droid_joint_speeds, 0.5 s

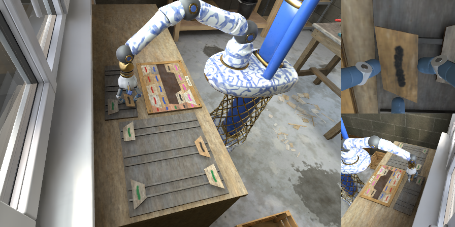R joints 3 64 20 63 -21 56 48, 656 76 43, 0 1 -100, 86 -50 0, 56, tips 0 -31 145, 30 16 145, -37 21 147. Torso joints 577. Base. Camera 703 814 781, -23 -61 -76, -96 25 10

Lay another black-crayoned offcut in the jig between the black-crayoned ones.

[0.38, -0.27, 0.27, 0.65, -0.19, -0.27, -1.04, 0.62, 0.000, 0.000, 0.000, 0.000, 0.000, 0.000, 0.000, 0.000, 0.000, 0.000, 0.000, 0.000, 0.000]
